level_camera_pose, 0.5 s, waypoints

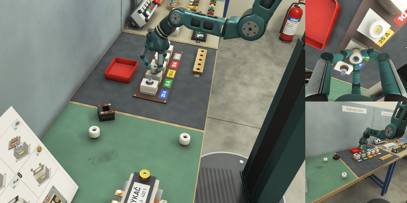R 63 677 1073, 0 100 -1, 98 -1 -20, 29, tips 0 -24 152, 19 11 152, -19 11 152. Base. Camera 749, 5 62 78, 100 -8 0
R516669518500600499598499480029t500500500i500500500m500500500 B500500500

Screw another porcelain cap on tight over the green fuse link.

R516669518500600500597500477015t500502499i498498499m502498499
